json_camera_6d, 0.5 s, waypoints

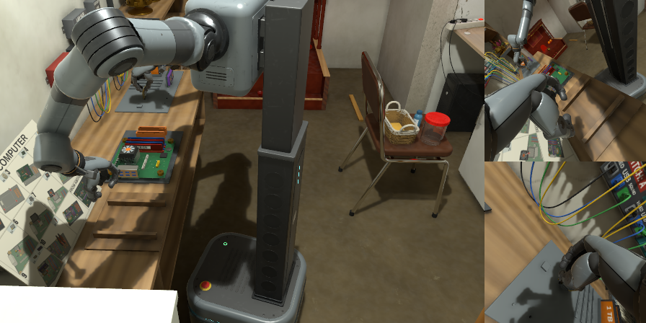R -417 -311 1726, -4 65 76, -100 -1 -5, 4, tips 18 39 121, 25 59 123, 6 60 123, -13 40 65. L -370 81 1090, 1 80 60, -32 57 -76, 16, tips 17 -24 108, 26 -69 109, 6 -44 75, -13 -40 66. Base. Camera 872, 0 -80 -60
{"right": {"position": [-0.417, -0.311, 1.726], "rotation": [0.027, 0.757, -0.652, -0.999, -0.008, -0.051], "gripper": 0.004, "thumb": [0.018, 0.039, 0.121], "index": [0.025, 0.059, 0.123], "middle": [0.006, 0.060, 0.123], "ring": [-0.013, 0.040, 0.065]}, "left": {"position": [-0.370, 0.081, 1.090], "rotation": [0.948, 0.187, -0.258, -0.319, 0.569, -0.758], "gripper": 0.016, "thumb": [0.017, -0.024, 0.108], "index": [0.026, -0.069, 0.109], "middle": [0.006, -0.044, 0.075], "ring": [-0.013, -0.040, 0.066]}, "base": [0.000, 0.000, 0.000]}

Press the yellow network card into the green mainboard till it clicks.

{"right": {"position": [-0.431, -0.352, 1.787], "rotation": [0.043, 0.786, -0.616, -0.998, 0.000, -0.069], "gripper": 0.018, "thumb": [0.017, 0.029, 0.123], "index": [0.025, 0.064, 0.124], "middle": [0.006, 0.064, 0.125], "ring": [-0.013, 0.040, 0.067]}, "left": {"position": [-0.370, 0.081, 1.090], "rotation": [0.948, 0.187, -0.258, -0.319, 0.569, -0.758], "gripper": 0.016, "thumb": [0.017, -0.024, 0.108], "index": [0.026, -0.069, 0.109], "middle": [0.006, -0.044, 0.074], "ring": [-0.013, -0.040, 0.066]}, "base": [0.000, 0.000, 0.000]}
